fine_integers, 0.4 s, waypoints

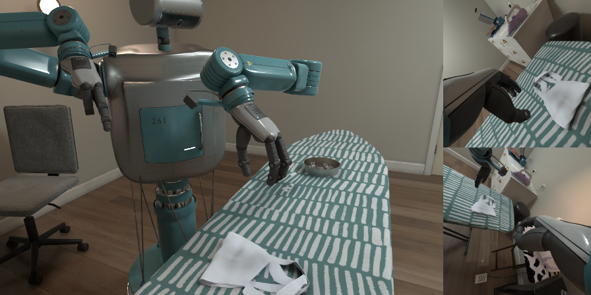R 432 -195 253, 0 0 -100, 98 17 0, 0, tips 33 78 95, 29 110 121, 5 41 64. L 608 100 155, 0 0 -100, -87 -50 0, 45, tips 15 -17 124, 22 -77 126, 4 -77 126. Camera 1093 -120 378, -91 28 -30, 30 95 -4
43174,-19525,25324,20192,24051,-20,0,3254,7816,9468,2907,10996,12121,532,4059,6372,60784,9964,15482,-27166,15759,-11,4475,1500,-1703,12449,2154,-7682,12583,443,-7672,12566

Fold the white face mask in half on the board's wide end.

done
